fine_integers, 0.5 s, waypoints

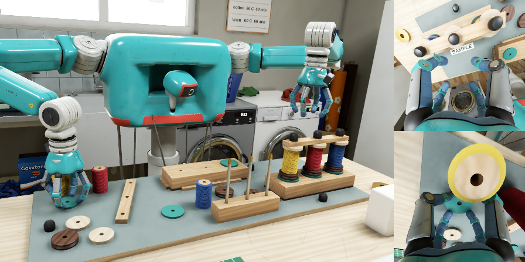R 364 -360 30, -1 0 -100, 41 91 0, 41, tips 0 -26 122, 28 0 123, 0 29 122, -28 0 122. L 421 306 232, 0 0 -100, 45 -89 0, 61, tips 0 37 123, 37 0 123, 0 -37 123, -37 0 123. Base. Camera 1123 -358 422, -88 39 -28, 39 92 5
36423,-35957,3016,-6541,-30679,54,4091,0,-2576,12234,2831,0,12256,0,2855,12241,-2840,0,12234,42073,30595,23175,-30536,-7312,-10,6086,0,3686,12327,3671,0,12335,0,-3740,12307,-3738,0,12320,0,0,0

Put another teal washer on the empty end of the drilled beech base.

36399,-35999,4427,-6532,-30671,53,2567,0,-1894,11993,1535,0,11757,0,1557,11746,-1543,0,11735,42094,30567,23179,-30532,-7312,-7,6124,0,3710,12331,3706,0,12340,0,-3797,12338,-3793,0,12356,17,1,0
